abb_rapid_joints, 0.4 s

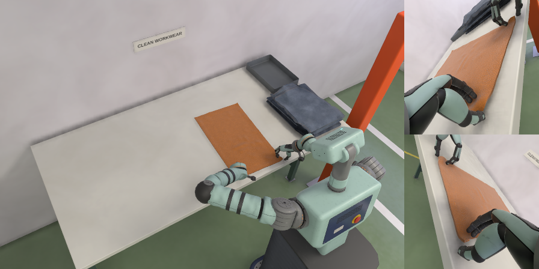R joints 28 33 -22 122 64 -98 43, 463 -135 16, 3 2 -100, 84 54 4, 29, tips 13 19 104, 17 60 105, 3 61 105. L joints 85 67 -97 120 48 -45 81, 481 140 16, 3 -3 -100, -84 54 -4, 27, tips 12 -20 105, 18 -59 105, 3 -60 105. Torso joints 212. Base. Camera -354 871 1554, 57 -34 -75, -49 -87 3
T_ROB_R: MoveAbsJ [27.8,33.0,-21.6,122.3,63.6,-97.7,43.0], vmax, fine, tool0;
T_ROB_R: g_MoveTo 28.6;
T_ROB_R: Set_thumb [12.6,19.2,104.2];
T_ROB_R: Set_index [17.5,59.9,105.2];
T_ROB_R: Set_middle [3.4,60.9,105.4];
T_ROB_L: MoveAbsJ [85.3,66.7,-97.1,120.2,48.1,-45.4,80.7], vmax, fine, tool0;
T_ROB_L: g_MoveTo 26.9;
T_ROB_L: Set_thumb [12.4,-19.9,104.7];
T_ROB_L: Set_index [17.6,-59.0,105.2];
T_ROB_L: Set_middle [3.2,-59.8,105.2];
Set_torso [211.8];
Set_base [0.0,0.0,0.0];

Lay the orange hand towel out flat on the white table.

T_ROB_R: MoveAbsJ [28.7,33.7,-22.0,122.6,66.1,-100.7,45.3], vmax, fine, tool0;
T_ROB_R: g_MoveTo 38.5;
T_ROB_R: Set_thumb [12.5,14.0,104.2];
T_ROB_R: Set_index [17.5,64.1,105.2];
T_ROB_R: Set_middle [3.4,64.4,105.4];
T_ROB_L: MoveAbsJ [87.0,66.9,-98.4,120.5,51.7,-45.8,79.0], vmax, fine, tool0;
T_ROB_L: g_MoveTo 37.3;
T_ROB_L: Set_thumb [12.4,-15.6,104.7];
T_ROB_L: Set_index [17.6,-62.7,105.2];
T_ROB_L: Set_middle [3.2,-62.9,105.2];
Set_base [-0.2,0.1,0.0];
